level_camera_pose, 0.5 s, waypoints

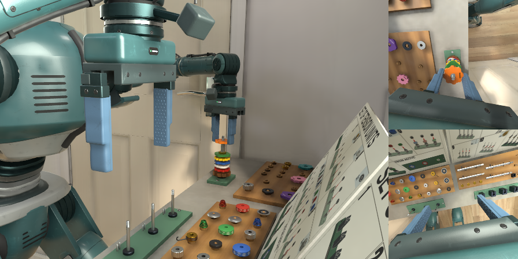R -65 91 370, 0 100 0, -41 0 -91, 110. L 86 201 923, -1 100 0, -74 0 68, 44. Base. Camera 326, 0 19 98, 100 -2 0
R484523342500600500459500409110 L522550481499600500426500568044 B500500500

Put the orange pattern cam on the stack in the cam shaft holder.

L522554481499600500426499567030
